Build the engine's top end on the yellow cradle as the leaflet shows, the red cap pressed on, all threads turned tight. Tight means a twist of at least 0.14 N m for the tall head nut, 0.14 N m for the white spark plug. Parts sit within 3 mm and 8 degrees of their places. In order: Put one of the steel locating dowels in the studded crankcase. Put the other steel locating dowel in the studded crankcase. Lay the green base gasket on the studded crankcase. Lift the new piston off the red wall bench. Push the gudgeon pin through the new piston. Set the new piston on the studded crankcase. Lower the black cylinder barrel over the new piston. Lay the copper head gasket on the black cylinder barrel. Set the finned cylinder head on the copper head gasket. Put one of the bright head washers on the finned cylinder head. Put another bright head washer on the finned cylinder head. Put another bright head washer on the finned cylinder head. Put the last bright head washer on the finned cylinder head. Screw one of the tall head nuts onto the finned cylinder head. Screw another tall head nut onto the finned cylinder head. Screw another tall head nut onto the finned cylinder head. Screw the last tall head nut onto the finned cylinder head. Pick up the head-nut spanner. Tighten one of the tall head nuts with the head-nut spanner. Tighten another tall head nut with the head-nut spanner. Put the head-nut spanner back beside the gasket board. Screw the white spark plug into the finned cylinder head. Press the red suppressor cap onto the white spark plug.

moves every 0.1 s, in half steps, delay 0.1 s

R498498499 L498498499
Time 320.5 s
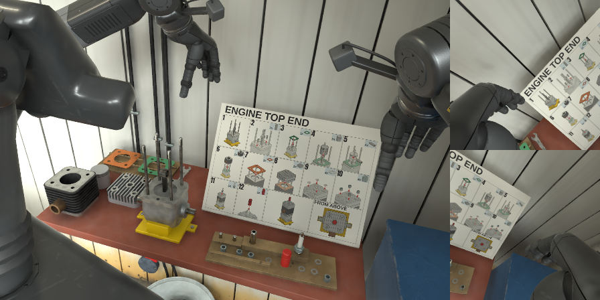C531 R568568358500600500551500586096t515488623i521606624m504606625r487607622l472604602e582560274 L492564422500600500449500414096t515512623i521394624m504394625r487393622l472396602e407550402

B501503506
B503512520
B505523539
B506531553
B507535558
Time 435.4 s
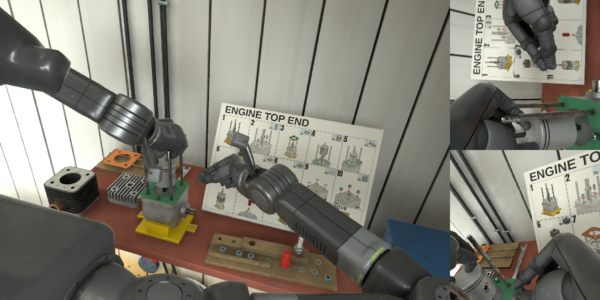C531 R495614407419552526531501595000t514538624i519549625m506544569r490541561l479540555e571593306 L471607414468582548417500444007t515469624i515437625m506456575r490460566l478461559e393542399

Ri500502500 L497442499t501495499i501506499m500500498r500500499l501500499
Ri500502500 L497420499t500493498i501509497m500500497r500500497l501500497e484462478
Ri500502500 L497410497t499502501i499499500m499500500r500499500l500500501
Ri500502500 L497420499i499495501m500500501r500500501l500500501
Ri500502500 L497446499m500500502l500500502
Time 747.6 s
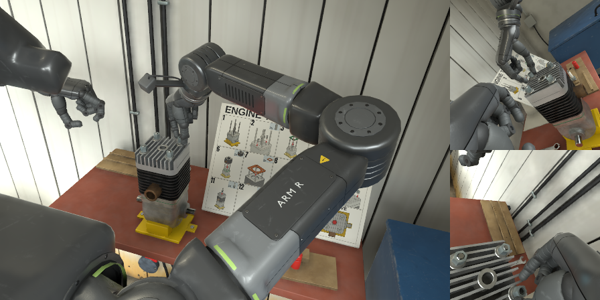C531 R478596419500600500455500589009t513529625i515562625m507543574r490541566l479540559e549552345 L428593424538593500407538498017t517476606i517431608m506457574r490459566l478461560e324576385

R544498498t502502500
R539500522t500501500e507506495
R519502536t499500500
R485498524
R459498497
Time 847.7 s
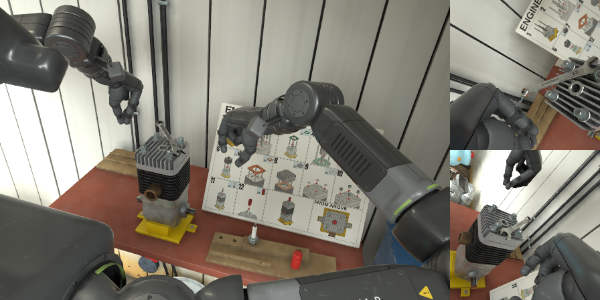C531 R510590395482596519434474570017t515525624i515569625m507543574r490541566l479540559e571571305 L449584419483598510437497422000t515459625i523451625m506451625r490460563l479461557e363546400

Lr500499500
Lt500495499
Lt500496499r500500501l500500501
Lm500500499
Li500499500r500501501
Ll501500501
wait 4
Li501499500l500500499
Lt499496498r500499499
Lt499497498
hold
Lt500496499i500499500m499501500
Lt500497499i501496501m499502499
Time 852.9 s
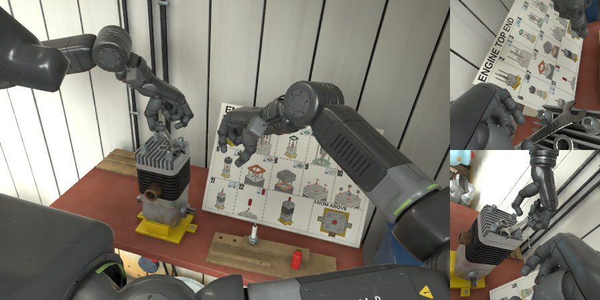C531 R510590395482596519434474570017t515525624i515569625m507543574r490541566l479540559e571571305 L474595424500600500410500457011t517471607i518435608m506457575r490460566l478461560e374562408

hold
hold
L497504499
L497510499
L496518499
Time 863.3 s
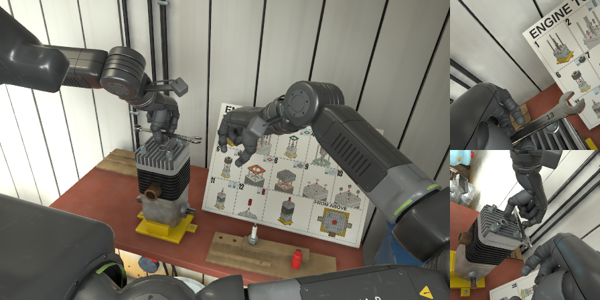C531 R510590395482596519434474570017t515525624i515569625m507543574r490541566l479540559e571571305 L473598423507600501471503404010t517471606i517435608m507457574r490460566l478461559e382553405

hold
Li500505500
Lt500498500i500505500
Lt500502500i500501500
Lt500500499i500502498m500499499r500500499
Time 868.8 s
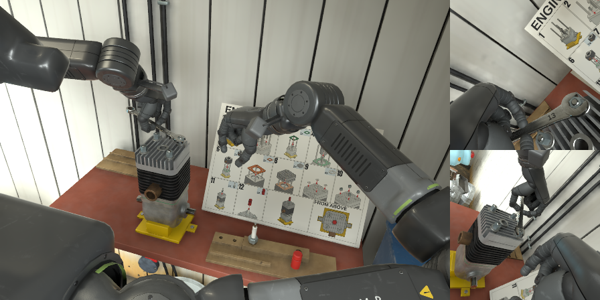C531 R510590395482596519434474570017t515525624i515569625m507543574r490541566l479540559e571571305 L464596429487599511457505410002t518465606i520443608m507455563r490457556l478458551e379550404

hold
L504496505500514500500
L508496512500528500500
L510498516501534497500
L512498515501534497500
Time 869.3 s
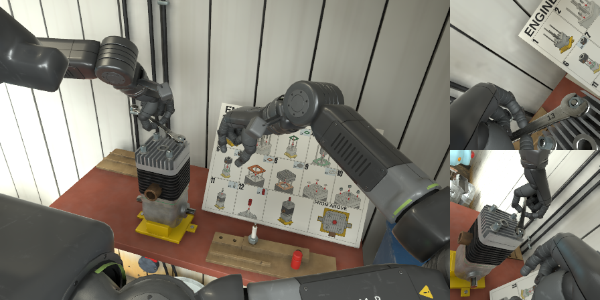C531 R510590395482596519434474570017t515525624i515569625m507543574r490541566l479540559e571571305 L465596431489599513446505416002t518465606i520443608m507455563r490457556l478458551e378551404

L512498515500536500500
L513498514500536500500
L515496514500534500500e493516505
L515498512500534500500e497512503
L516496509502534499500
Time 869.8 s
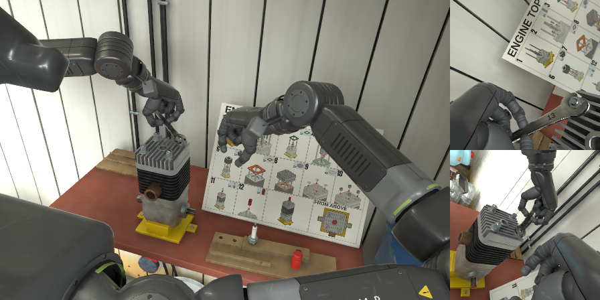C531 R510590395482597519434474570017t515525624i515569625m507543574r490541566l479540559e571572305 L470596435494599515420504440002t518465606i520443608m507455563r490457556l478458551e375557406

L516496509501532497500
L510498505499520498500
hold
Lt503489495
hold
L499498498500502500500
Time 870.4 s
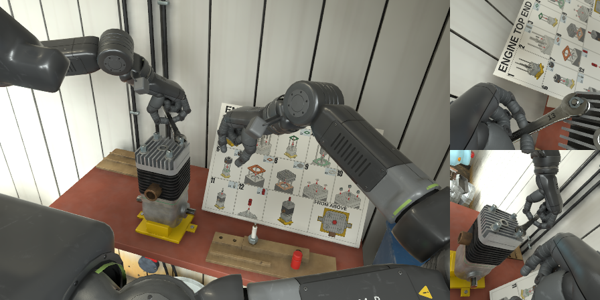C531 R510590395482596519434474570017t515525624i515569625m507543574r490541566l479540559e571571305 L472596437497599516412505452002t519466606i520443608m507455563r490457556l478458551e375559407

L507498502500514500500
L514498504500526500500
L521498505500534500500
L523498505500536500500
L522498503502536499500
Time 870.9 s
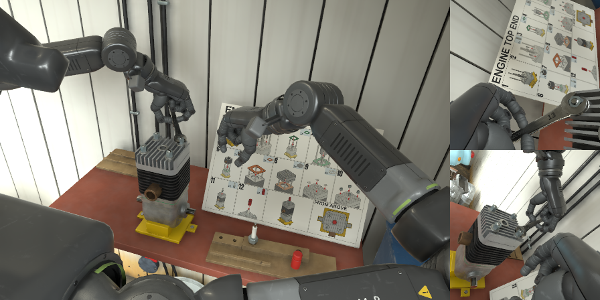C531 R510590395482597519434474570017t515525624i515569625m507543574r490541566l479540559e571571305 L476596439501599516404505473002t519466606i520443608m507455563r490457556l478458551e378564408

L519498500502532499500
L512498498500522500500
L506498498
hold
hold
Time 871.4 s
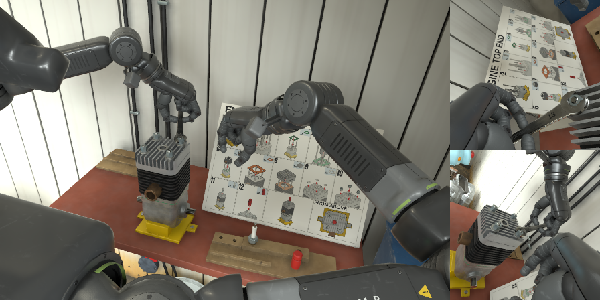C531 R510590395482597519434474570017t515525624i515569625m507543574r490541566l479540559e571571305 L479596439503599516401505489002t520466606i520443608m507455563r490457556l478458551e380567409

L509498497500512500500e513500500
L518498496500524500500
L516498497500520500500
hold
L502496495500502500500
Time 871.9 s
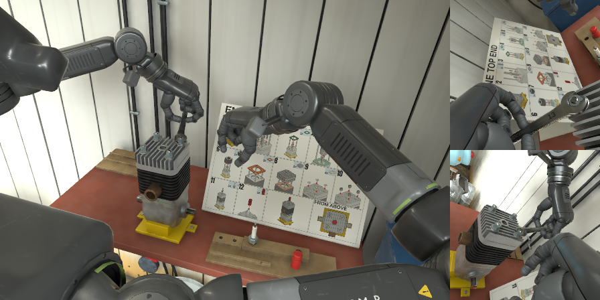C531 R510590395482597519434474570017t515525624i515569625m507543574r490541566l479540559e571571305 L481596439505599516400505501002t520466606i520444608m507455563r490457556l478458551e383567410

hold
L502498495500502500500
L509498495500512500500
L515498495500520500500
L513498495500516500500
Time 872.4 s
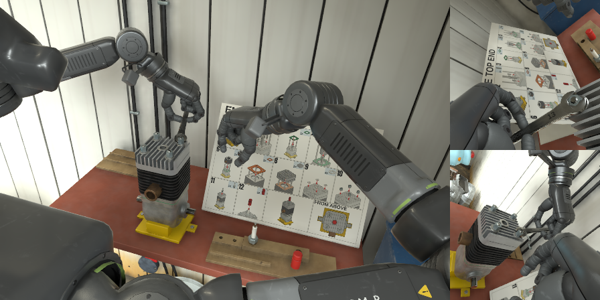C531 R509590395482597519434474570017t515525624i515569625m507543574r490541566l479540559e571571305 L482596439507599516400506507002t520466606i520444608m507455563r490457556l478458551e384568410

hold
hold
hold
L508498493500510500500
L514498493500520500500
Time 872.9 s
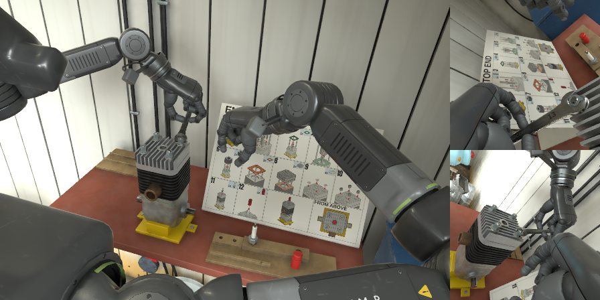C531 R510590395482597519434474570017t515525624i515569625m507543574r490541566l479540559e571571305 L483596439508599515401506513002t520466606i520444608m507455563r490457556l478458551e387569410

L513498494498516501500
L508498493
hold
hold
L493496498501486502500
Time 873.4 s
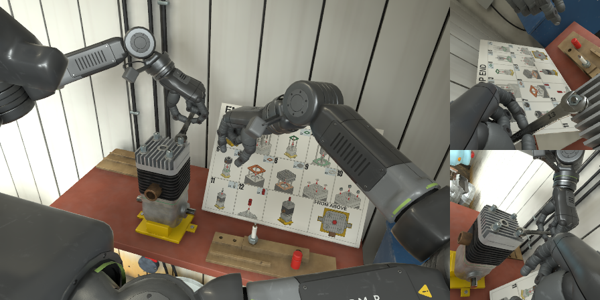C531 R510590395482597519434474570017t515525624i515569625m507543574r490541566l479540559e571571305 L485596439509599514403506522002t520466606i520444608m507455563r490457556l478458551e390571410

L487496500501474502500
L487496500502478499500
hold
hold
hold
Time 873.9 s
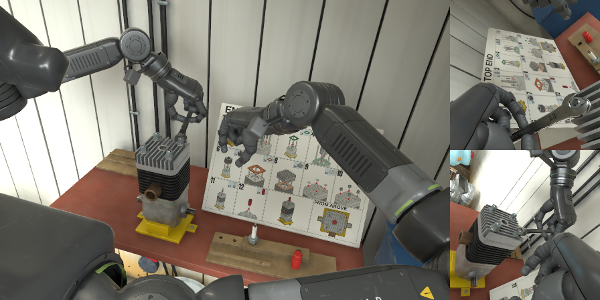C531 R510590395482596519434474570017t515525624i515569625m507543574r490541566l479540559e571571305 L483596439507599516401506510002t519466606i520444608m507455563r490457556l478458551e386569410

hold
hold
hold
L499496503
L498496505
L498496505
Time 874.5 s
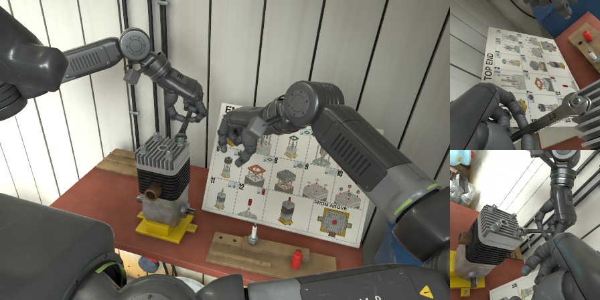C531 R510590395482596519434474570017t515525624i515569625m507543574r490541566l479540559e571571305 L483595440507599516401506509002t519466606i520444608m507455563r490457556l478458551e386569410

hold
hold
hold
L496496508
L494492515
L495484517
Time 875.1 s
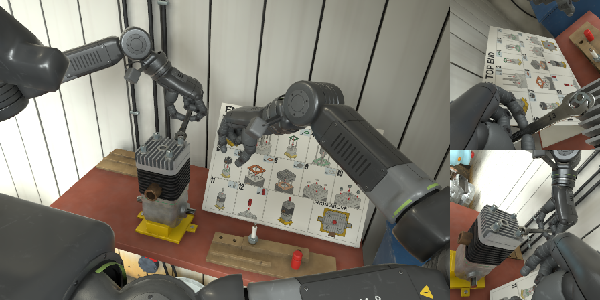C531 R510590395482596519434474570017t515525624i515569625m507543574r490541566l479540559e571571305 L483595442507599515401506509002t519466606i520444608m507455563r490457556l478458551e387569410

L494474515e514482497
L491468505500494500500e501478496
L483468493500484500500e484478497
L473480482500474500500e463476496
L464490475500466500500e449474494
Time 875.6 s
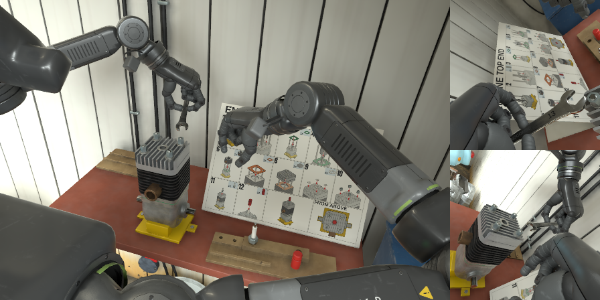C531 R510590395482596519434474570017t515525624i515569625m507543574r490541566l479540559e571571305 L480589442505599516400505499002t520466606i520444608m507455563r490457556l478458551e384564409

L460498470500462500500
L462500469501462502500
L462498469501462502500
L464498470498460501500
L462498469498460501500
